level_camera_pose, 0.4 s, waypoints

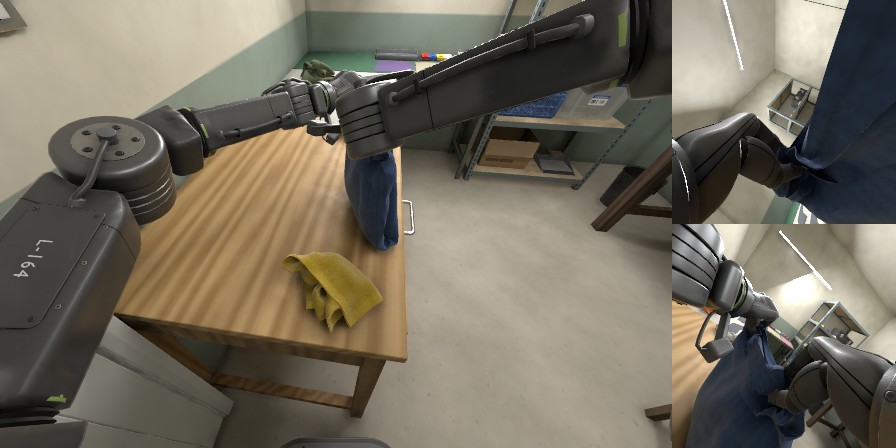R 76 240 453, 10 88 47, 33 -47 82, 6, tips 12 23 105, 14 42 105, 2 40 107, -11 39 102, -23 39 92. L 58 239 627, 36 62 70, -66 69 -27, 3, tips 15 -24 105, 15 -41 105, 5 -40 106, -11 -38 102, -23 -40 92. Base. Head 0 46. Camera 651, 0 72 70, 100 0 0
R519560363510588547533453582006t500500500i500500500m500500500r500500500l500500500 L515560407536562570434569473003t500500500i500500500m500500500r500500500l500500500 B500500500 E500500

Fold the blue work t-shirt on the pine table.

R504578361509589545533455583000t502520494i502488495m503493496l500501500 L500577404535563569432568472000t499482494i502510495m499507496r501500500 E505500
